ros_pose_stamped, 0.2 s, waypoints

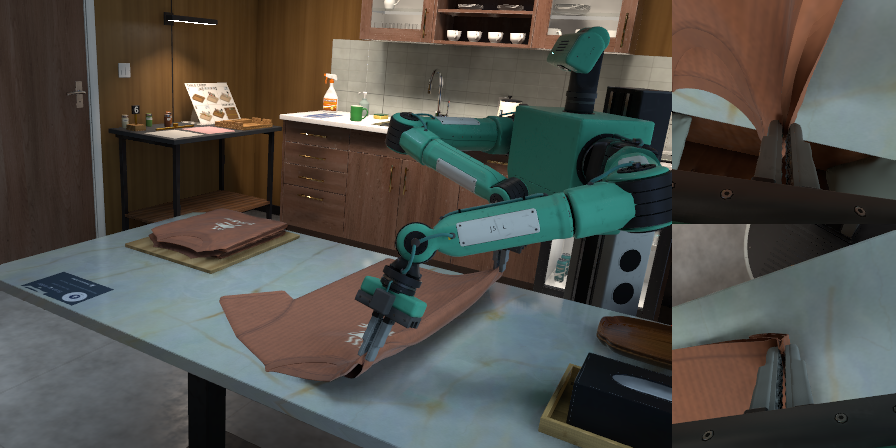R 272 108 840, -17 -26 -95, -65 75 -9, 4. L 723 514 839, 38 14 -91, -65 74 -16, 5. Base. Camera 990 1398 1338, -21 -94 -28, -98 20 6
right_pose: {position: {x: 0.2717, y: 0.1084, z: 0.8399}, orientation: {x: 0.337, y: -0.928, z: 0.094, w: 0.127}}
right_gripper: {position: 0.0043}
left_pose: {position: {x: 0.7225, y: 0.5144, z: 0.8395}, orientation: {x: -0.358, y: 0.910, z: -0.006, w: 0.209}}
left_gripper: {position: 0.0049}
base: {forward: 0.0000, left: 0.0000, turn_left: 0.000}

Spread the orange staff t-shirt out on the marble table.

right_pose: {position: {x: 0.2452, y: 0.1385, z: 0.8105}, orientation: {x: 0.337, y: -0.928, z: 0.099, w: 0.124}}
right_gripper: {position: 0.0059}
left_pose: {position: {x: 0.6958, y: 0.5440, z: 0.8097}, orientation: {x: -0.354, y: 0.914, z: 0.015, w: 0.198}}
left_gripper: {position: 0.0000}
base: {forward: 0.0008, left: 0.0002, turn_left: 0.000}
